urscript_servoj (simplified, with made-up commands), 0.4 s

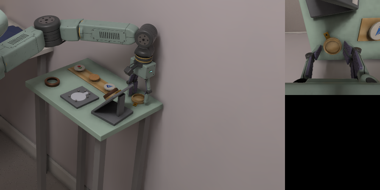R joints -3 95 83 80 86 98 119, 696 -357 27, 0 0 -100, 29 96 0, 66. Torso joints 618. Camera -666 -1004 1008, 76 35 -55, 48 -87 10
servoj([-0.0524, 1.6595, 1.4492, 1.3977, 1.5015, 1.7056, 2.0806])
rq_move(115)
set_torso([0.618])

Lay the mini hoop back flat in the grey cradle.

rq_move(162)
